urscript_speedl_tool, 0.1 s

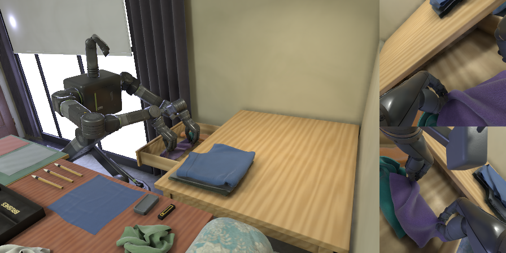R -157 662 1248, -16 99 5, 95 17 -26, 1, tips 19 37 124, 22 54 127, 9 52 126, -13 47 122, -28 49 109. L -41 689 1371, -16 98 8, -87 -18 46, 0, tips 16 -43 122, 21 -58 126, 5 -55 125, -12 -50 122, -27 -52 110. Base. Camera 1413, -3 40 92, 100 7 0

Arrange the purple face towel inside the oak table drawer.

speedl(in_tool([0.002, -0.003, -0.001, 0.00, -0.01, -0.05]), a=5) # right
rq_move(255) # right
set_thumb([0.000, 0.000, 0.000]) # right
set_index([0.000, 0.000, 0.000]) # right
set_middle([0.000, 0.000, 0.000]) # right
set_ring([0.000, 0.000, 0.000]) # right
set_little([0.000, 0.000, 0.000]) # right
speedl(in_tool([-0.036, 0.031, -0.024, 0.12, 0.05, -0.27]), a=5) # left
rq_move(255) # left
set_thumb([0.000, 0.000, 0.000]) # left
set_index([0.000, 0.000, 0.000]) # left
set_middle([0.000, 0.000, 0.000]) # left
set_ring([0.000, 0.010, 0.000]) # left
set_little([0.000, 0.000, 0.000]) # left
set_base([0.000, 0.000, 0.00])
